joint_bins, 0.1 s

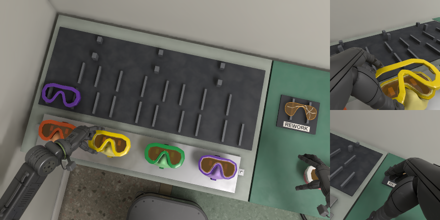R joints 128 83 -109 109 -75 62 -146, 482 -318 191, -1 46 -89, 100 3 0, 81, tips 12 -9 104, 18 87 105, 3 88 106, -10 88 102, -23 85 88. L joints 108 95 -103 115 112 -49 22, 448 328 112, -3 -58 -81, -100 6 0, 46, tips 13 0 105, 13 -79 106, 5 -38 53, -9 -35 47, -18 -35 43. Torso joints 552. Base. Camera 446 115 1146, 14 2 -99, 21 -98 1

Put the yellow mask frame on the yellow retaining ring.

128 128 128 128 128 128 128 255 128 128 128 128 128 128 128 128 128 128 128 128 128 128 128 128 128 128 128 128 128 128 98 128 128 128 128 128 128 128 128 128 128 128 128 128 128 128 128 128 128 128
